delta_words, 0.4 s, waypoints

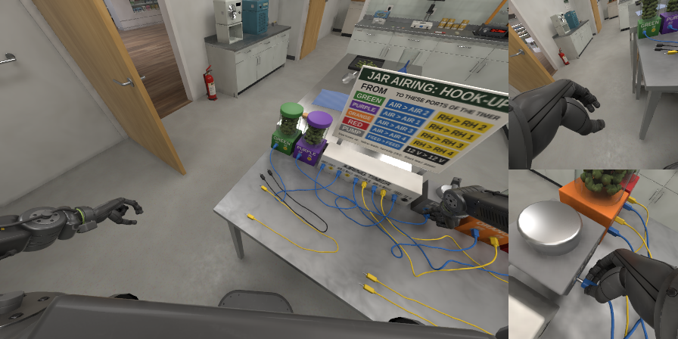R 673 608 288, -11 89 44, 81 34 -48, 7, tips 10 28 104, 19 49 105, 5 48 105, -8 36 47, -18 35 43. L -380 514 235, 38 93 1, 2 0 -100, 21, tips 12 -22 105, 20 -56 106, 5 -56 105, -8 -34 56, -18 -33 50. Base. Head 4 50. Camera 654, 0 77 64, 100 0 0

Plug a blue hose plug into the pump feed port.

R right 6 down 2 away 16 tipaway 2 cw 3 tipright 1 close 7t509543471i497477488m499478487r500500500l500500500 L right 1 away 2 tipaway 0 open 1t500500500i499499500m500500500r500500499l500500498 B500500500
